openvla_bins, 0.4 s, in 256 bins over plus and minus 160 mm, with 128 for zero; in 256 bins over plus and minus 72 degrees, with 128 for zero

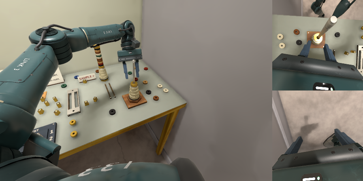R 325 894 434, -3 86 51, -83 26 -49, 110. L -20 -74 548, 12 96 25, -97 16 -17, 44. Base. Head 21 42. Camera 1275, 0 -74 -67

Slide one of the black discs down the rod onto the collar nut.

128 128 128 128 128 128 255 109 126 129 128 117 118 102 128 128 128 128 128
